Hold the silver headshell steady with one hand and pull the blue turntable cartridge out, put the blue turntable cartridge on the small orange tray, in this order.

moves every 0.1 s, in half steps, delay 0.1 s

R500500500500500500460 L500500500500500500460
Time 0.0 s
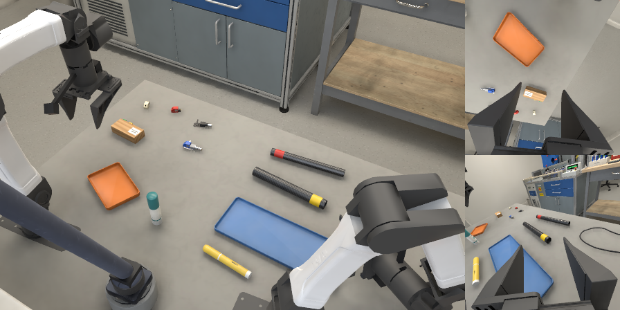C545 R565681393466522591594514532075 L409674450500600499408500540075

R489494508502492489460 L509500504502504498460
R474488524507478472469 L520500510501510494463
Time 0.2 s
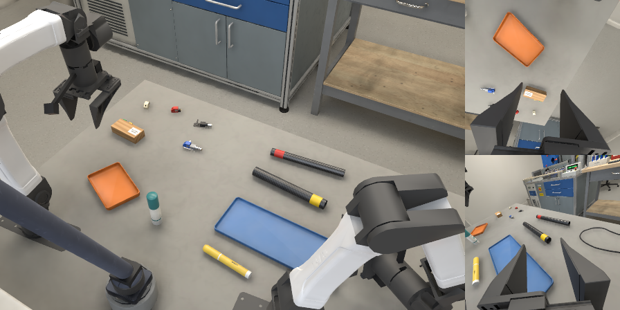C545 R564681393464522591593512534043 L410674450500600499409500540049

R454480544512462451500 L536502517502520487500
R433476563520446430500 L551504522504528481500
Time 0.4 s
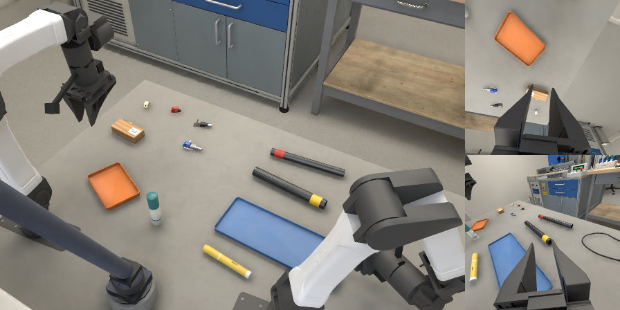C545 R560680397457525587590499544033 L412674451503600499411503545034

R421476575529436421500 L560506524508532478500
R420480580535434421500 L562506526507534476500
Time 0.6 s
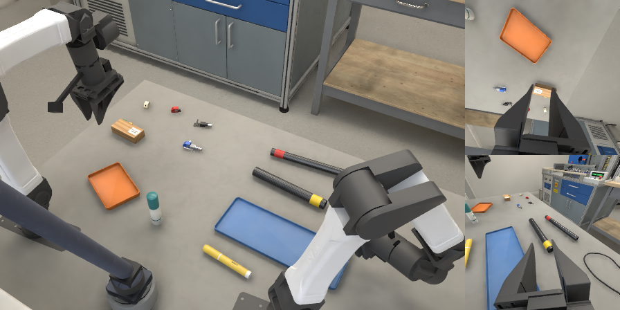C545 R552678404446530579574473561033 L417675453510599500417508554034

R420486580540432425500 L565508528507536476500
R418492580544430428500 L565510530508536478500
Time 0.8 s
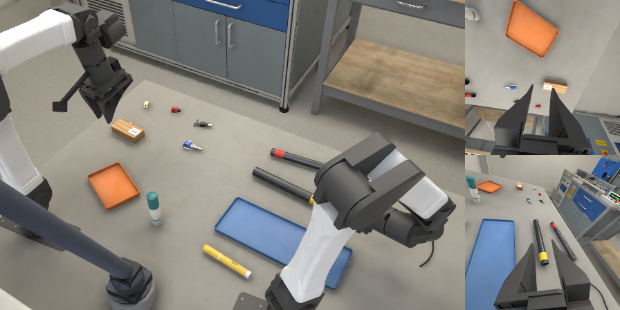C545 R545677411437535569550449571033 L423676455518598500424513564034

R416496578551430428500 L565510528510534478500
R412498577555428432500 L565510530510534478500
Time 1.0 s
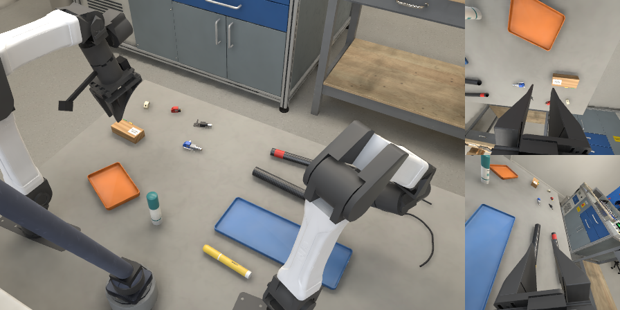C545 R537678419430540559519431570033 L429677457525597501433517573034

R415500575558428435500 L565512528510536478500
R420502578559428441500 L562516526510536478500
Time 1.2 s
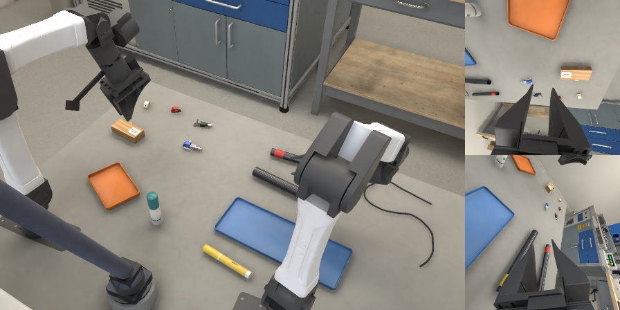C545 R528678426426546549486418555033 L435678460532595500443519580034

R423514581561428447500 L562518524512536477500
R420522580559428451500 L562522524514534477500
